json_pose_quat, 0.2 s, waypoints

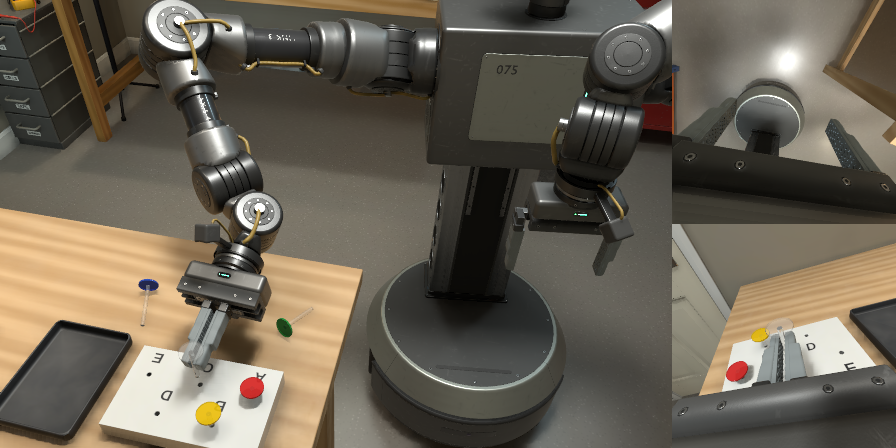R 636 -480 74, 95 -19 -26, -19 -98 0, 5. L 457 -16 107, 0 0 -100, 0 -100 0, 110. Camera 1035 -267 654, -75 -7 -65, -9 100 0
{"right": {"position": [0.636, -0.480, 0.074], "rotation": [0.059, 0.790, -0.078, 0.605], "gripper": 0.005}, "left": {"position": [0.457, -0.016, 0.107], "rotation": [0.001, -1.000, 0.000, 0.000], "gripper": 0.110}}

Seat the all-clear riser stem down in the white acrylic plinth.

{"right": {"position": [0.636, -0.480, 0.066], "rotation": [0.058, 0.788, -0.076, 0.608], "gripper": 0.000}, "left": {"position": [0.457, -0.016, 0.108]}}
